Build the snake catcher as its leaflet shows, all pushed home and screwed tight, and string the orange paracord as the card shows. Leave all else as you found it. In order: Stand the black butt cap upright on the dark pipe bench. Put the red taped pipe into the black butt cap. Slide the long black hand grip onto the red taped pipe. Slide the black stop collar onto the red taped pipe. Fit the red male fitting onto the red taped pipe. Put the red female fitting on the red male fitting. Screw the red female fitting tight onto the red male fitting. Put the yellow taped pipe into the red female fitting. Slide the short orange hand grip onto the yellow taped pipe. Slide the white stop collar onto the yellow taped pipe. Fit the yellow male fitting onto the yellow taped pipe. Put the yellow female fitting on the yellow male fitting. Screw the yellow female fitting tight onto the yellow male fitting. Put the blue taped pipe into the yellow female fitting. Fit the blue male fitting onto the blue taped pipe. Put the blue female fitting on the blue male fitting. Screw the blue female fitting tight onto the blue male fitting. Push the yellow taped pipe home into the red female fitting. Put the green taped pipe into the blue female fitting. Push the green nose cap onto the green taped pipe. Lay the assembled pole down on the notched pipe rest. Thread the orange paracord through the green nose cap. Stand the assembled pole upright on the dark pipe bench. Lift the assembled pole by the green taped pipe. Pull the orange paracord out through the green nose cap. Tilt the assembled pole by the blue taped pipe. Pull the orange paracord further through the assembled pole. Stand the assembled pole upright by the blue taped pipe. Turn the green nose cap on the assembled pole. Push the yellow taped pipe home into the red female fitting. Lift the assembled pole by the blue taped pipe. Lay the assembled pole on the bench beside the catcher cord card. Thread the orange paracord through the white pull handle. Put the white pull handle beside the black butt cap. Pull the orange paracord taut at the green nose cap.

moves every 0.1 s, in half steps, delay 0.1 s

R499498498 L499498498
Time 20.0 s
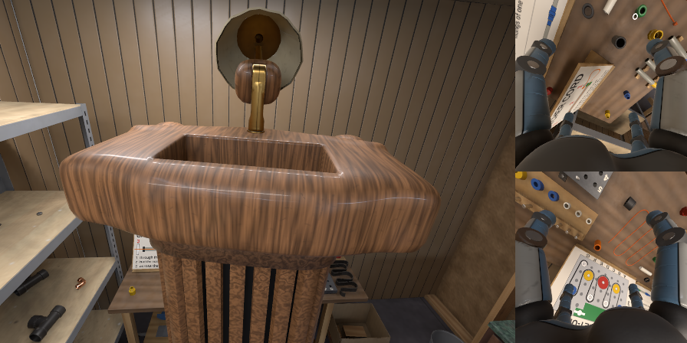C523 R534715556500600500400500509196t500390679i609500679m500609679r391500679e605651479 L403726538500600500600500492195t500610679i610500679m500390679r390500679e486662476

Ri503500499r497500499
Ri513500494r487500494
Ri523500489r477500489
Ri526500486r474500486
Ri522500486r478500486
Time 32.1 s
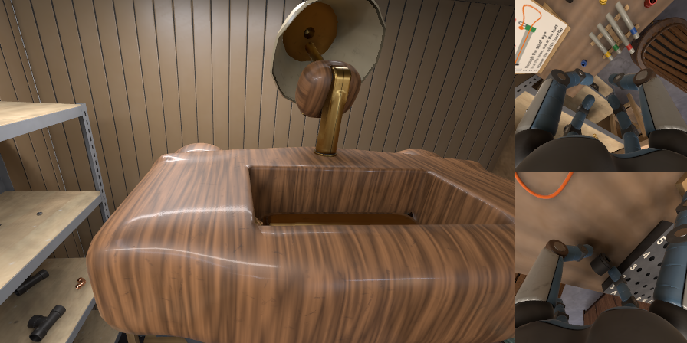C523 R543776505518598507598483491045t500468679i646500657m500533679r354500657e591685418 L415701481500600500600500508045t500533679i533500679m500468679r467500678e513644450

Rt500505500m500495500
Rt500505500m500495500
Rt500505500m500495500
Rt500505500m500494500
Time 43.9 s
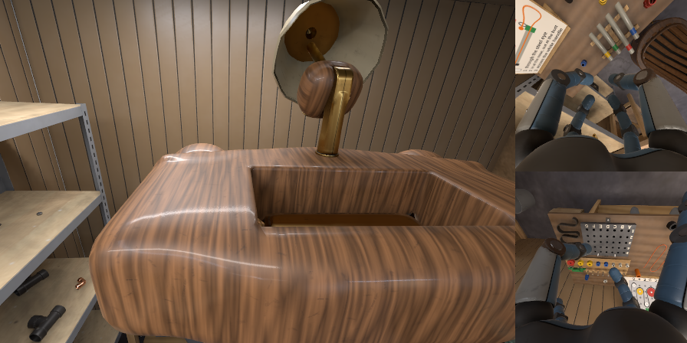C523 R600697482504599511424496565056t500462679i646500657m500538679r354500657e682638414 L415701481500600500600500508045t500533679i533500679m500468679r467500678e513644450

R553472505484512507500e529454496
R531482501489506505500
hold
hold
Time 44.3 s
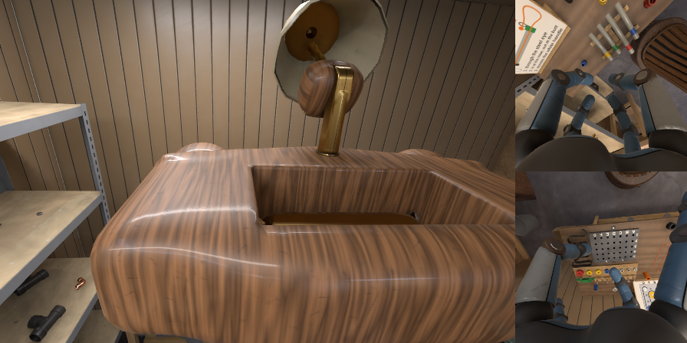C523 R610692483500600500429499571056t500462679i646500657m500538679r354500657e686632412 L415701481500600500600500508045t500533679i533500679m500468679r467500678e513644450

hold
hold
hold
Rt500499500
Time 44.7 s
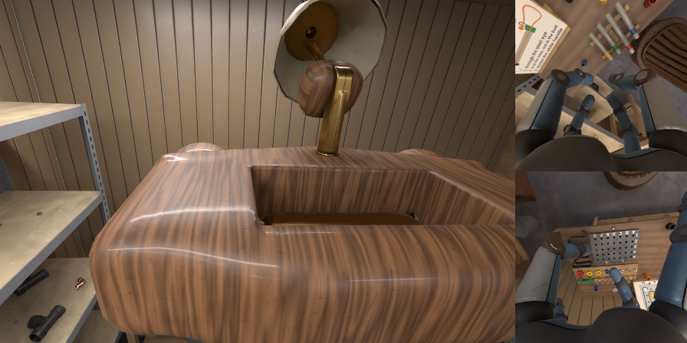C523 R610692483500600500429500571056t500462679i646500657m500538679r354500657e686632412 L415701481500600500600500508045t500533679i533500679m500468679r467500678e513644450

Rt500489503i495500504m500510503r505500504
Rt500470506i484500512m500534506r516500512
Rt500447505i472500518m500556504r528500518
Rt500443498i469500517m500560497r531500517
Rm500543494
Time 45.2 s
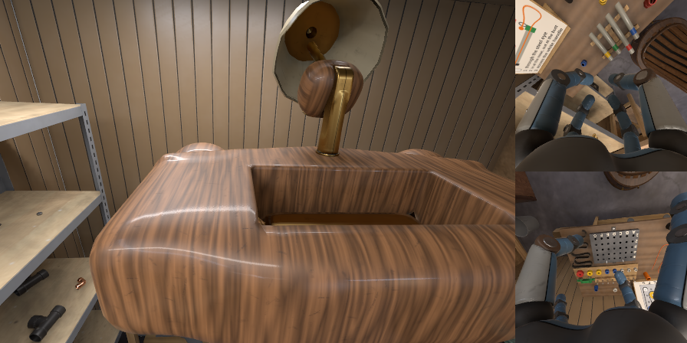C523 R610692483500600500430500571114t500433685i632500668m500567685r368500668e686632412 L415701481500600500600500508045t500533679i533500679m500468679r467500678e513644450

Rt500477494
Rt500489497
hold
Rt500499499
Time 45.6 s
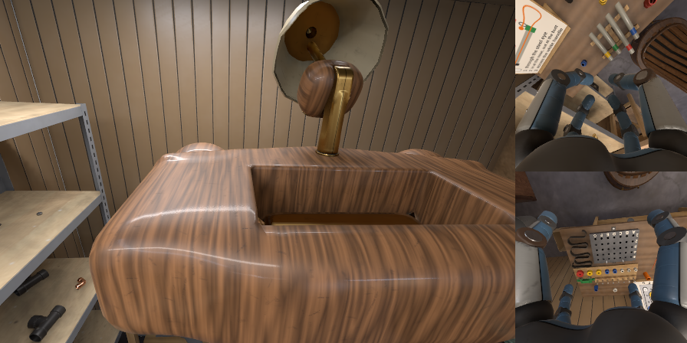C523 R610692483500600500429500571196t500390679i611500678m500609679r389500678e686632412 L415701481500600500600500508045t500533679i533500679m500468679r467500678e513644450

Rt500512500i494500500m500495499r506500500
R499496498t500514500i488500500m500490499r512500500
R499494498t500512500i488500500m500489499r512500500
Rt500508500i488500500m500489500r512500500
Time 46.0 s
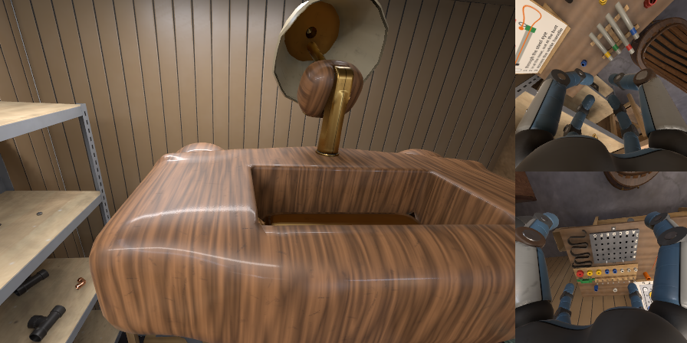C523 R610692483500600500429500571186t500398679i604500679m500604679r396500679e686632412 L415701481500600500600500508045t500533679i533500679m500468679r467500678e513644450

Rt500505500i488500500m500488500r512500500
Rt500505500i488500500m500487500r512500500
Rt500505500i488500500m500488500r512500500
Rt500507500i488500500m500488500r512500500
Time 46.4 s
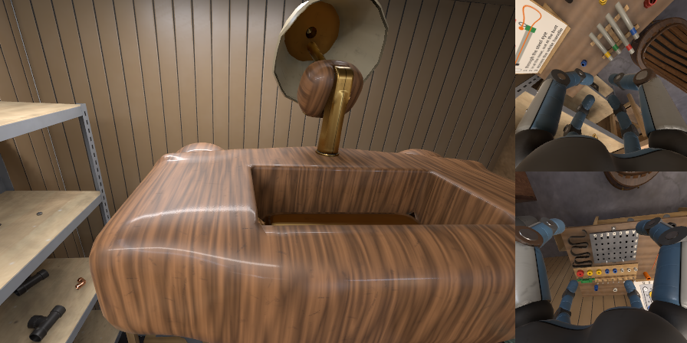C523 R610692483500600500429500571163t500407679i589500679m500589679r411500679e687632412 L415701481500600500600500508045t500533679i533500679m500468679r467500678e513644450

Rt500508500i488500500m500488500r512500500
R496498495t500508500i488500500m500488500r512500500
Rt500509500i488500500m500488500r512500500
Rt500509500i488500500m500488500r512500500
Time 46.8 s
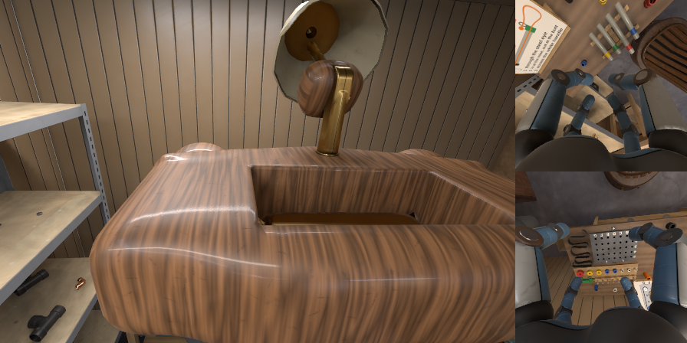C523 R610692483500600500430500571140t500416679i575500679m500575679r425500679e686632412 L415701481500600500600500508045t500533679i533500679m500468679r467500678e513644450

Rt500510500i488500500m500488500r512500500
Rt500509500i488500500m500488500r512500500
Rt500510500i488500500m500488500r512500500
Rt500512500i488500500m500488500r512500500
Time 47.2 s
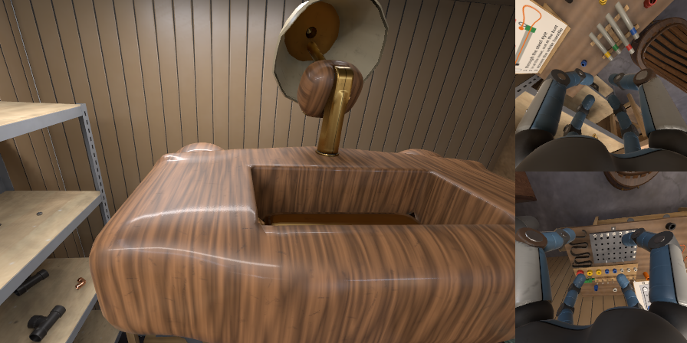C523 R610692483500600500429500571114t500428679i561500679m500561679r439500679e686632413 L415701481500600500600500508045t500533679i533500679m500468679r467500678e513644450

Rt500512500i488500500m500488500r512500500
Rt500512500i488500500m500488500r512500500
Rt500512500i488500500m500488500r512500500
Rt500513500i488500500m500488500r512500500 L497498499500502500500
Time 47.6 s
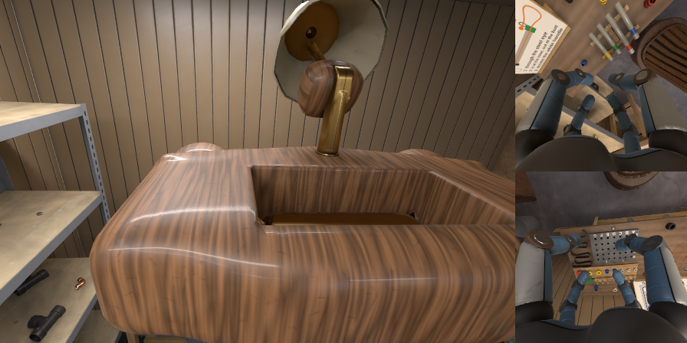C523 R610692483500600500429500571086t500442679i547500679m500547679r453500679e686632413 L415701481500600500600500508045t500533679i533500679m500468679r467500678e513644450

Rt500513500i489500500m500489500r511500500 L496498500499502503500
Rt500513500i495500500m500495500r505500500 L495498502499504503500
Rt500513500i496500500m500496500r504500500 L494498505499506503500e494510496
Rt500502499i496500499m500496499r504500499 L494498505497506503500e492514492
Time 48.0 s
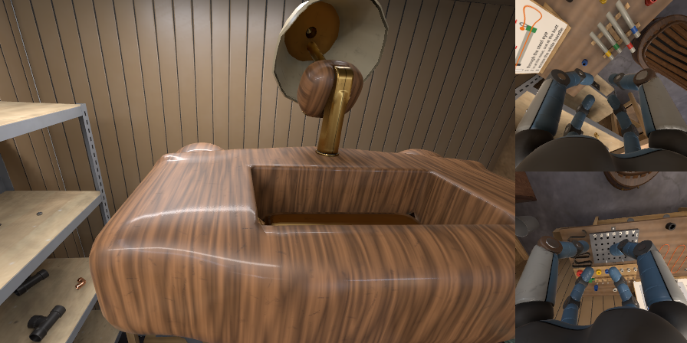C523 R610692483500600500429500571055t500460679i534500679m500535679r466500679e686632413 L414701482498600499600502506045t500533679i533500679m500468679r467500678e512645449

Rt500503498i491500497m500490497r509500497 L494498505495506504500e494514492
Rt500501500i499500500m500499500r501500500 L492498506496508506500e494512492
Rt500506499i497500499m500497499r503500499 L491498509496508506500e492514492
Rt500507499i495500498m500496498r505500498 L491496510496510506500e491516491
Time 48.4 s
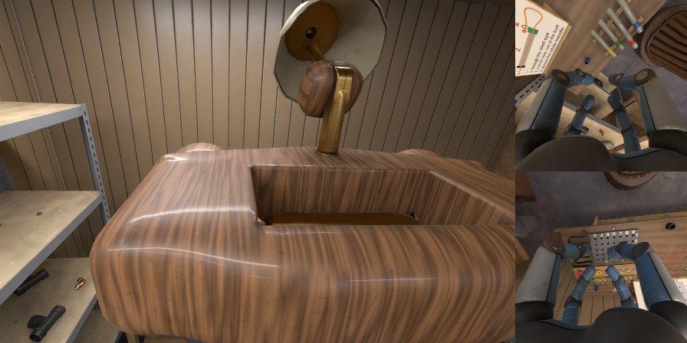C523 R610692483500600500429500571045t500464678i529500677m500528677r471500677e686632413 L413700483495600496600505501045t500533679i533500679m500468679r467500678e512648447

Rt500500501i503500501m500503501r497500501 L493498510494512507500e491518489
Rt500499501 L494496511494512507500e491518489
L492498512492512508500e490520487
L493500514491514510500e489522485
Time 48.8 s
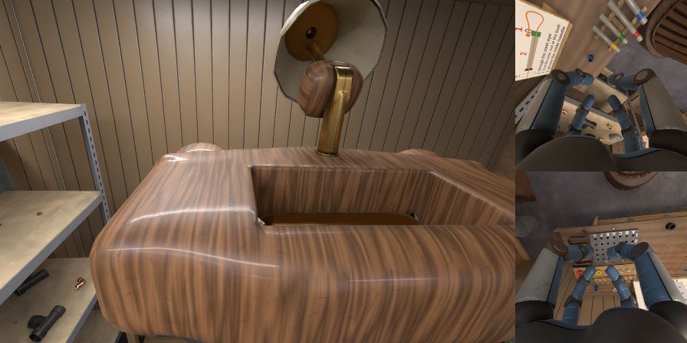C523 R610692483500600500430500571044t500467679i530500678m500530678r470500678e686632413 L412700486489599493599511492045t500533679i533500679m500468679r467500678e510652445

L496500515491516510500e490524483
L498500514491518510500e487524482
L499502513490518511500e487524480
L502506514490518511500e487524480
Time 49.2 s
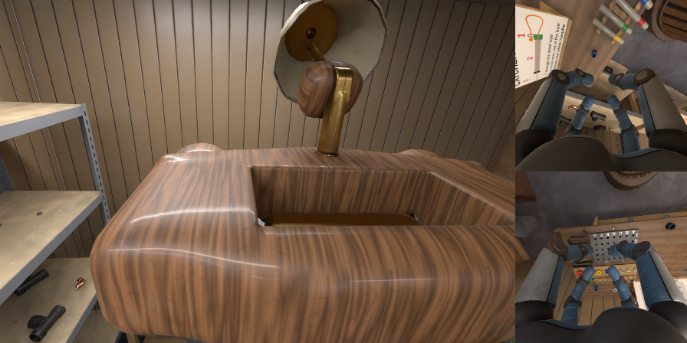C523 R610692483500600500429500571046t500467679i532500679m500532679r468500679e687632413 L411700490480597487596517479045t500533679i533500679m500468679r467500678e507657441

L504508514488518512500e484526479
L506508513485520511500e483528477
L508510512483520512500e482528475
L509516511484522514500e483528472
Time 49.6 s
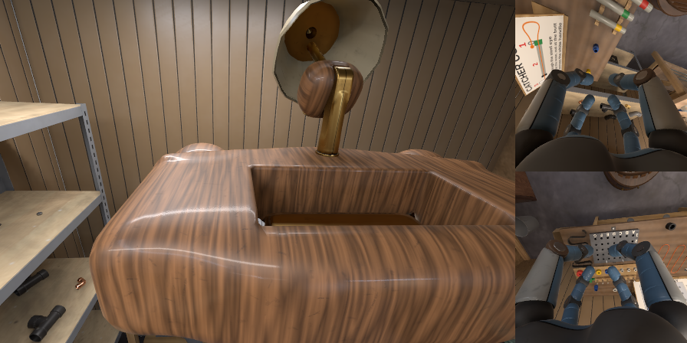C523 R610692483500600500430500571046t500467679i532500679m500532679r468500679e686632413 L412701493469593481590523464045t500533679i533500679m500468679r467500678e504663435

L513520510484524514500e482528469
L514522507482524514500e481528467
L517524503481524515500e479528468
L519528503480524513500e479528468
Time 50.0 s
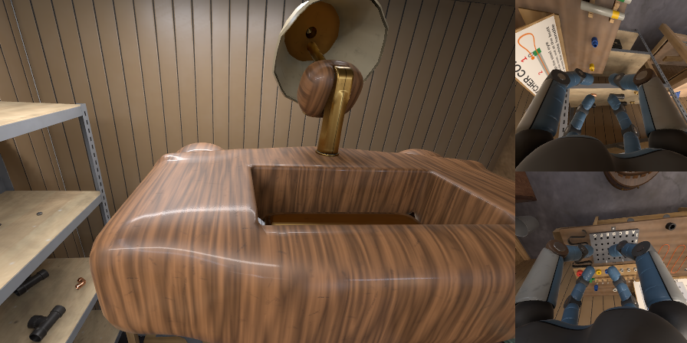C523 R610692483500600500429500571046t500467679i532500679m500532679r468500679e686632413 L414705496455586475579526445045t500533679i533500679m500468679r467500678e500670428

L518532501480526513500e476528467
L517536499481528511500e473528464
L515536500482528508500e471526465
L512536501486528502500e469522470
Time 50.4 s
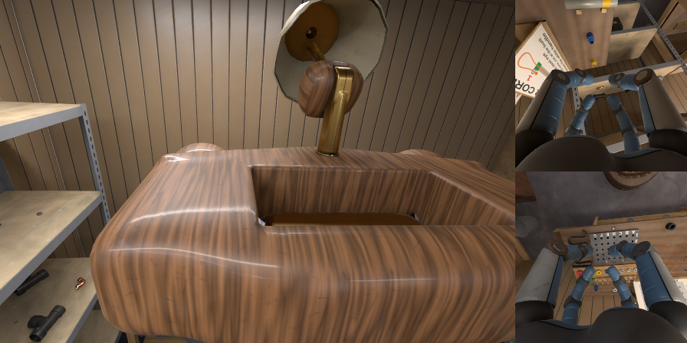C523 R610692483500600500429500571046t500467679i532500679m500532679r468500679e686632413 L419712497439575473561523424045t500533679i533500679m500468679r467500678e493679417

L507534506488530497500e467520471
L504530509491532491500e464518472
L504526514495534485500e465514476
L503520516498534481500e467512480
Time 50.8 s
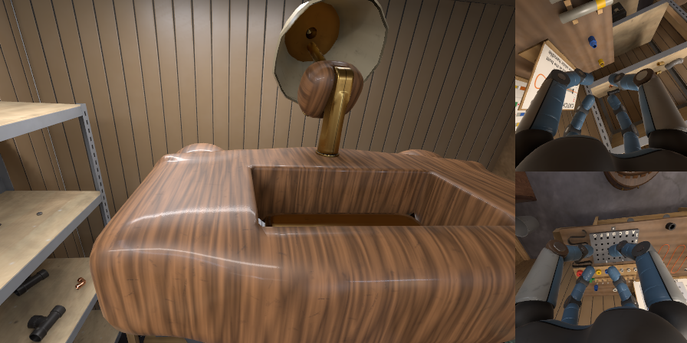C523 R610692483500600500429500571046t500467679i532500679m500532679r468500679e686632413 L421720499436574481542513410045t500533679i533500679m500468679r467500679e485683410

L506514519502532479500e468510482
L510508522504532479500e469510483
L514504522505534476500e471508484
L519502522505534478500e474508485
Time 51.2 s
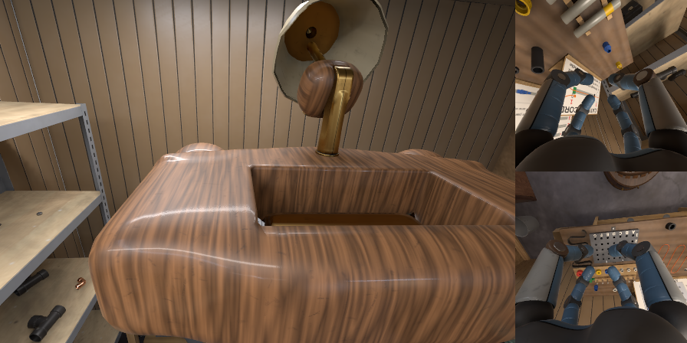C523 R610692483500600500429500571046t500467679i532500679m500532679r468500679e686632413 L423723504443582494523509403045t500533679i533500679m500468679r467500679e480685406

L522500521506532480500e476506485
L527498516506532480500e476506485
L531496515506530480500e477504484
L533494514507528482500e479504487
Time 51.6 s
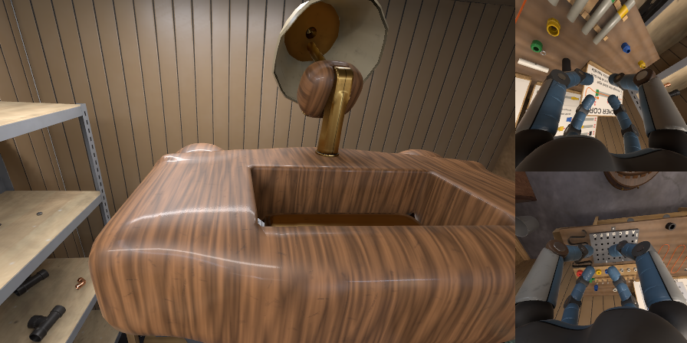C523 R610692483500600500429500571046t500467679i532500679m500532679r468500679e686632413 L429724509457590509499510400045t500533679i533500679m500468679r467500679e474687402

L531492510508524483500e482504488
L531490506508522483500e483504490
L531488506506520484500e482500493
L530486504504516485500e481500496
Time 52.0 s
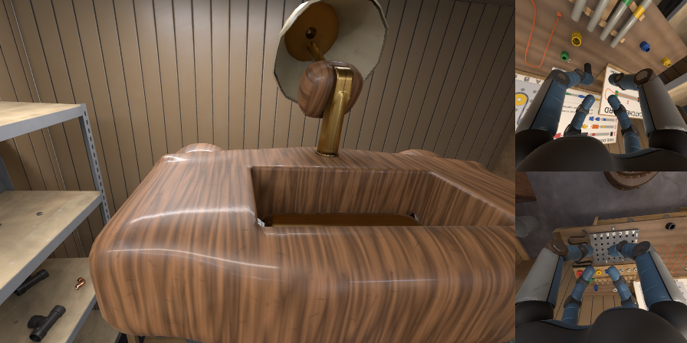C523 R610692483500600500429500571046t500467679i532500679m500532679r468500679e686632413 L439723512473594521480516403045t500533679i533500679m500468679r467500679e469688398

L529488500504514485500e483500497
L530488498504512485500e484500494
L529488496502512486500e482500495
L528488494503512488500e483500497
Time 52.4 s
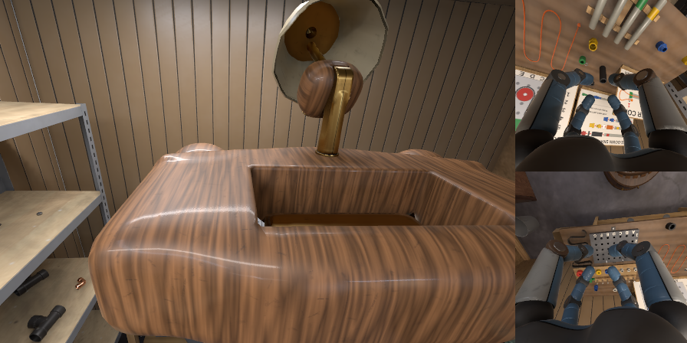C523 R610692483500600500429500571046t500467679i532500679m500532679r468500679e686632413 L446721513484595526473521406045t500533679i533500679m500468679r467500679e467688396

L529488491503512488500e484500494
L532490488502512486500e484500494
L532490488501512487500e485500496
L534490487501512487500e486500498
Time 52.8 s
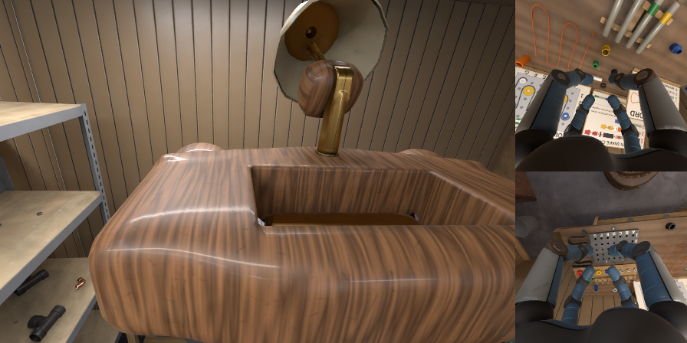C523 R610692483500600500429500571046t500467679i532500679m500532679r468500679e686632413 L453719511495596529466525409045t500533679i533500679m500468679r467500679e464689394

L534488487501514487500e485500496
L535488485501514487500e485500496
L538488483501512487500e483498497
L543488483499512487500e483498497
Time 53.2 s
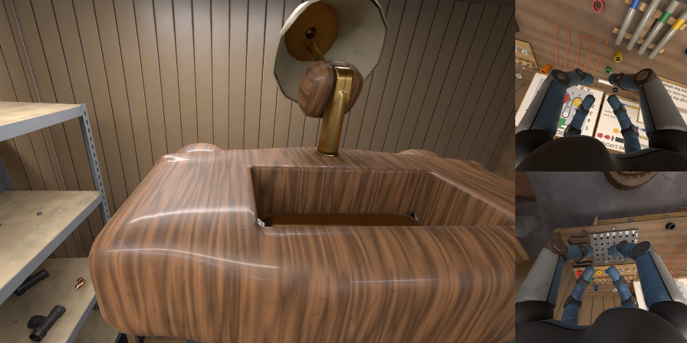C523 R610692483500600500429500571046t500467679i532500679m500532679r468500679e686632413 L462716509507596529460529413045t500533679i533500679m500468679r467500679e461689392

L545488484498512490500e481498502
L548490485497512493500e478496505
L549492487497508497500e475494509
L546496486496506500500e474494511
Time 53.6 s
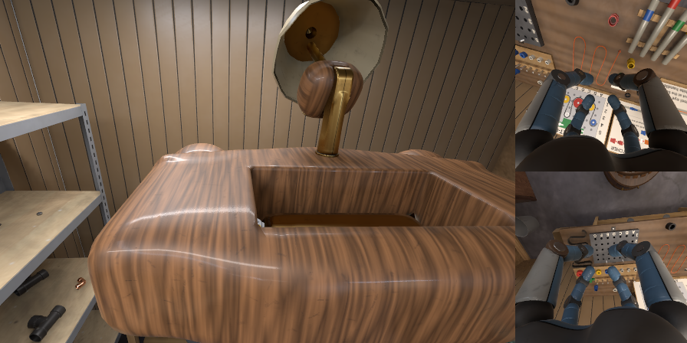C523 R610692483500600500430500571046t500467679i532500679m500532679r468500679e686632413 L473714506516595527454531417045t500533679i533500679m500468679r467500679e458689391

L542500486495506502500e472492515
L537504486495504504500e470490516
L537508484494502507500e470490516
L533512481492500508500e469488518
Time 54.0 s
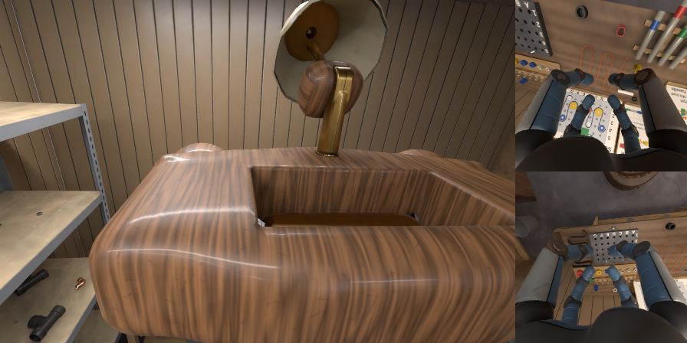C523 R610692483500600500429500571046t500467679i532500679m500532679r468500679e686632413 L483714503514596523451527417045t500533679i533500679m500468679r467500679e453688393

L529514476493500510500e470488516
L524518474493500510500e469490514
L520520471493500510500e469490514
L515522469493500510500e470488511
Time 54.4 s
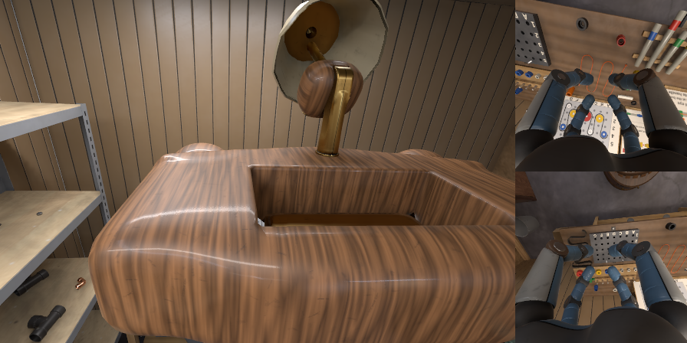C523 R610692483500600500429500571046t500467679i532500679m500532679r468500679e686632413 L490718498507598518449519416045t500533679i533500679m500468679r467500679e447686395

L513524466493500510500e471488509
L510526463493500510500e471488509
L505526463494500511500e471488509
L503526462493500510500e473490508
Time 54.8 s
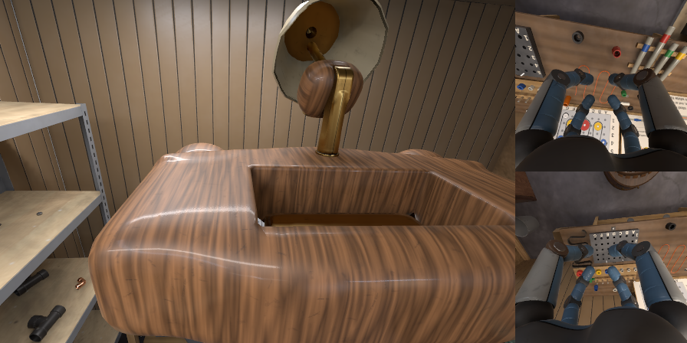C523 R610692483500600500429500571046t500467679i532500679m500532679r468500679e686632413 L493723491498599514448511415045t500533679i533500679m500468679r467500679e441684396

L500526461495500509500e473490508
L498524461495502509500e474488505
L494520461494502507500e473488503
L491518460494502505500e472488501
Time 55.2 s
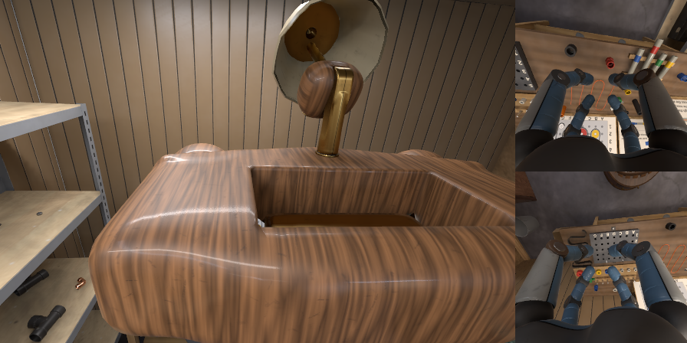C523 R610692483500600500429500571046t500467679i532500679m500532679r468500679e686632413 L493729483491599511447504415045t500533679i533500679m500468679r467500679e435682396

L489516461495504502500e471488498
L488512464496506500500e470488496
L488506464495508498500e469488494
L488502464495508498500e473488493
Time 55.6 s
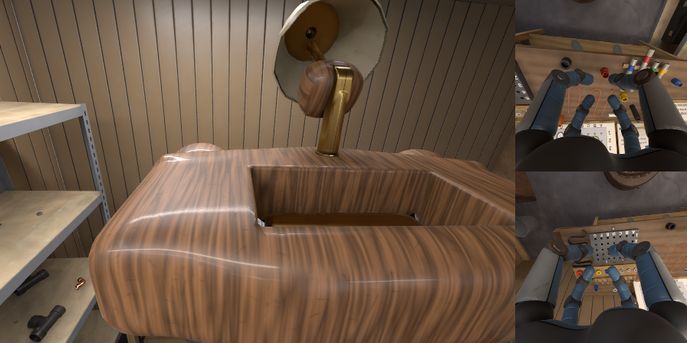C523 R610692483500600500429500571046t500467679i532500679m500532679r468500679e686632413 L491733475488599508445500417045t500533679i533500679m500468679r467500679e428679394

L489500465494508496500e474488490
L489500470495508494500e476490491
L490498474495506494500e478490490
L492496473496506495500e481492491
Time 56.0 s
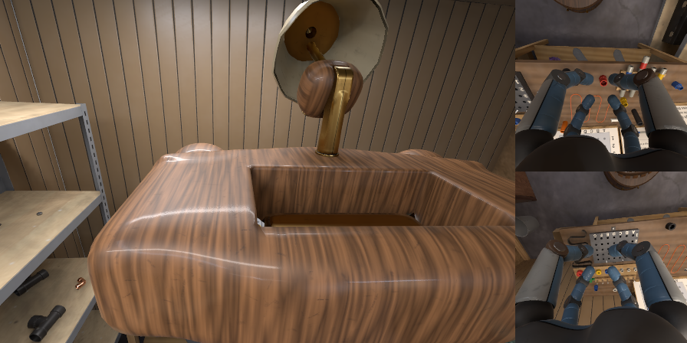C523 R610692483500600500429500571046t500467679i532500679m500532679r468500679e686632413 L489734468491599505439499420045t500533679i533500679m500468679r467500679e421676391

L493496475496506495500e483492490
L496498476496506495500
L495496478496506495500
L495496478498506495500
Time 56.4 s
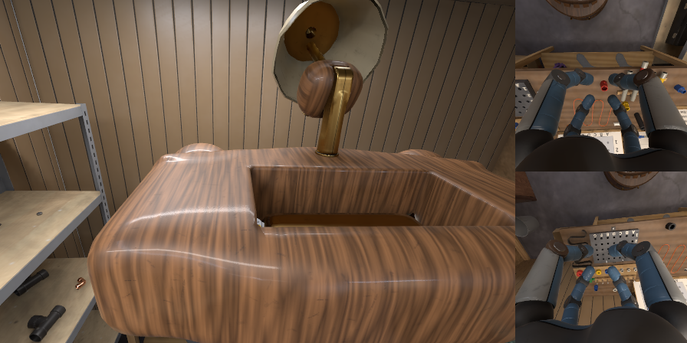C523 R610692483500600500429500571046t500467679i532500679m500532679r468500679e686632413 L488733462495600503436499423045t500533679i533500679m500468679r467500679e417674389

L494496481498504495500
L495496485
L498498486497502497500
L496498486497504497500
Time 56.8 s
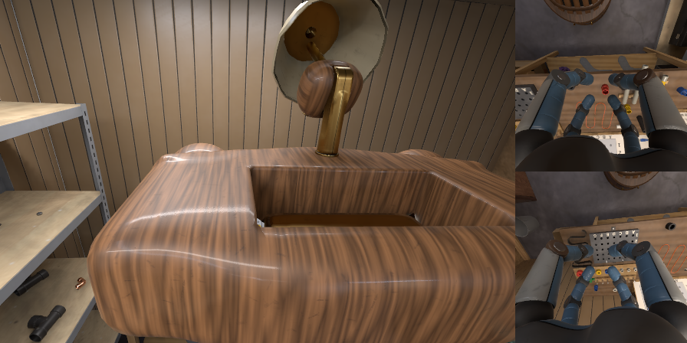C523 R610692483500600500429500571046t500467679i532500679m500532679r468500679e686632413 L487733458498600501433500425045t500533679i533500679m500468679r467500679e414673386

L498498490
L499498492
hold
hold
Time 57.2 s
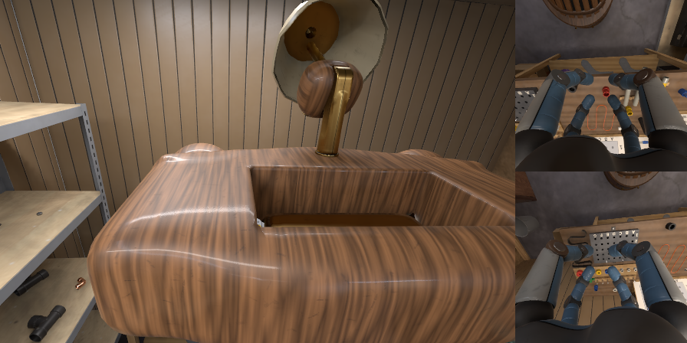C523 R610692483500600500429500571046t500467679i532500679m500532679r468500679e686632413 L487732456499600500432500427045t500533679i533500679m500468679r467500679e413673385

hold
B503503500
B510512500
B520522500
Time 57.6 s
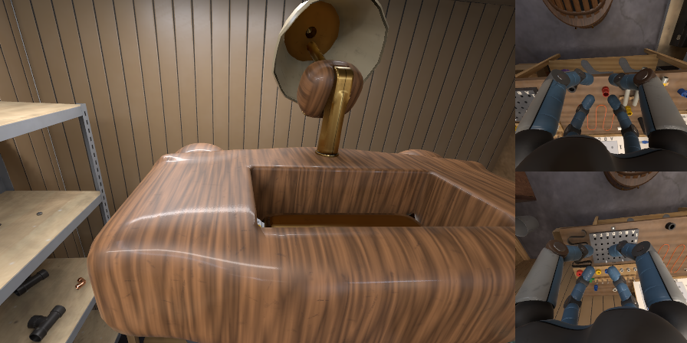C523 R609692483500600500429500571046t500467679i532500679m500532679r468500679e686632413 L487732457499600500432499427045t500533679i533500679m500468679r467500679e412673385

B528532499
B534539500
B538543500
B540544500
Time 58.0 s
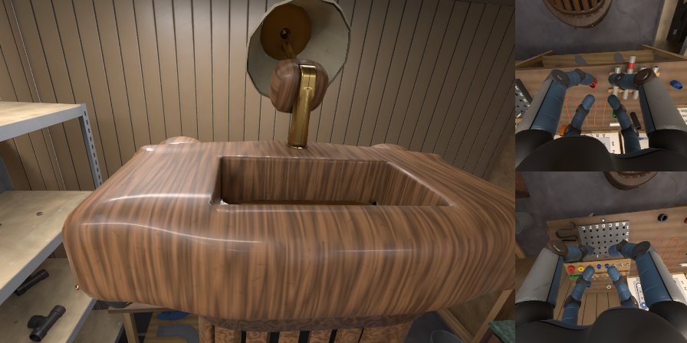C523 R589692498500600500429500571046t500467679i532500679m500532679r468500679e666632428 L467733471499600500432499427045t500533679i533500679m500468679r467500679e393673400

B538543500
B534539500
B528532499
B521524500
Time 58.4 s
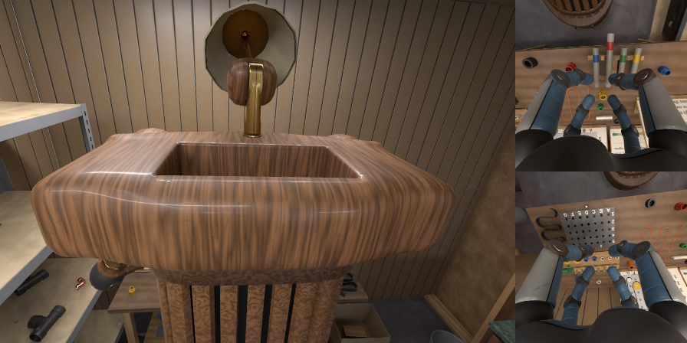C523 R573692510500600500430500571046t500467679i532500679m500532679r468500679e652632438 L450733484500600500432500427045t500533679i533500679m500468679r467500679e378673411

B512514500
hold
hold
L508506483 B500500500
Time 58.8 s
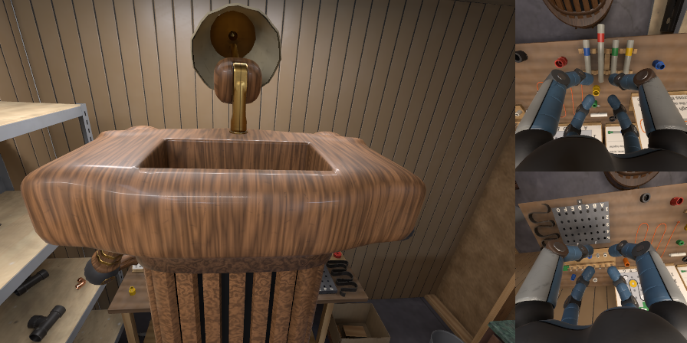C523 R567692514500600500430500571046t500467679i532500679m500532679r468500679e645632443 L445732488500600500432500427045t500533679i533500679m500468679r467500679e370673416

L501522473
L495540459
L494552443
L500558432
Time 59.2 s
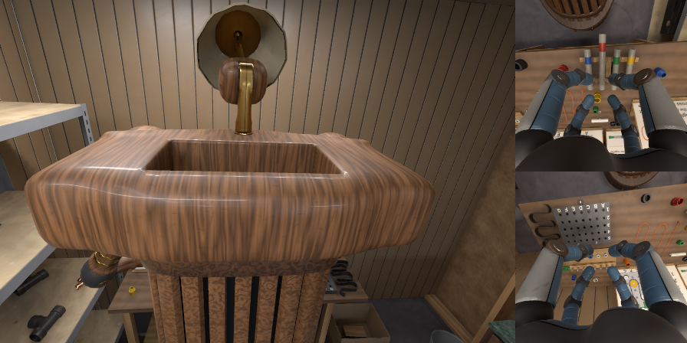C523 R568692514500600500430500571046t500467679i532500679m500532679r468500679e645632444 L446739480499600500432499427045t500533679i533500679m500468679r467500679e368672413

L502564431
L503570448e494498472
L502572471e503504483
L501560487e506506495
